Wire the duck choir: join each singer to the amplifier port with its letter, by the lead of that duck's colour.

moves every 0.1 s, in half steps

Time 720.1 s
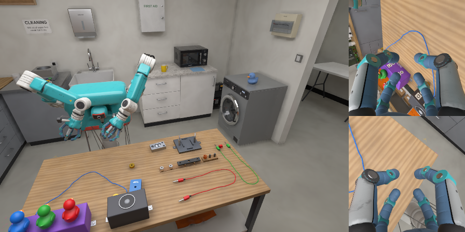C531 R352663454450582472474516595036t500475623i525500623m500524623r475500623e312590477 L405663456440570461508553584035t500524623i525500623m500476623r475500623e459580529

R504490542538458528500e517510496 L479486534504524501500e498494508
R504490540538458528500e519512497 L480486532504522501500
R504488542540460529500e522508501 L483486529502522500500
R503488544540460529500e528500511 L485488525502518500500
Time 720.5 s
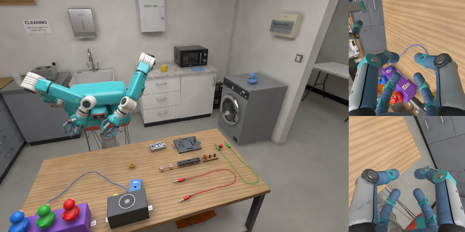C531 R353661463440578479446480582036t500475623i525500623m500524623r475500623e316592477 L401660463434570473521551583035t500524623i525500623m500476623r475500623e458579531

R504488542538458528500e534488523 L488492522502514500500
R504490540537460526500e532492520 L489492518502512500500
R505490538534464523500e525504508 L490492516502512500500
R502494523521478515500e514508501 L493494511500508500500
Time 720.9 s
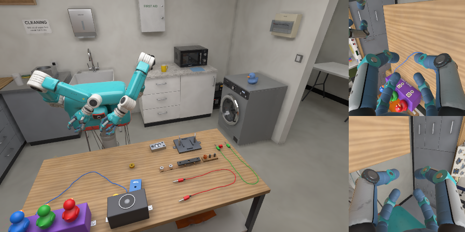C531 R354659471433571480432451555036t500475623i525500623m500524623r475500623e322591480 L399659467432571481528550582035t500524623i525500623m500476623r475500623e457578531

hold
hold
hold
B498500503
